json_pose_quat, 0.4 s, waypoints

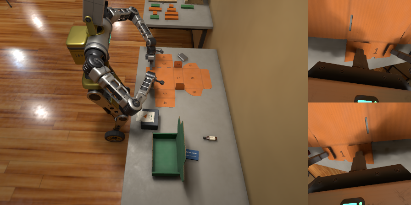R 354 -41 22, 1 41 -91, -3 -91 -41, 0. L 359 125 23, -1 -41 -91, -3 -91 41, 0. Base. Camera 348 -908 1117, 2 54 -84, 100 -2 1
{"right": {"position": [0.354, -0.041, 0.022], "rotation": [0.210, -0.978, 0.016, -0.002], "gripper": 0.000}, "left": {"position": [0.359, 0.125, 0.023], "rotation": [0.212, 0.977, -0.016, -0.003], "gripper": 0.000}, "base": [0.000, 0.000, 0.000]}

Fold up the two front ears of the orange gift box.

{"right": {"position": [0.367, -0.048, 0.101], "rotation": [0.116, -0.990, -0.075, -0.002]}, "left": {"position": [0.376, 0.153, 0.103], "rotation": [0.111, 0.994, -0.016, -0.001]}}
